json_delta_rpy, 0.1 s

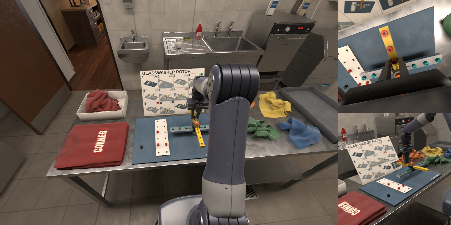R 567 -60 113, 0 0 -100, 0 -100 0, 22. Base. Head -6 45. Camera 23 145 706, 70 -7 -71, -10 -100 0

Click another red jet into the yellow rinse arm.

{"arm": {"position": {"x": -0.6, "y": 5.0, "z": 6.4}, "rotation": {"roll": 0.1, "pitch": 0.0, "yaw": 0.0}}}
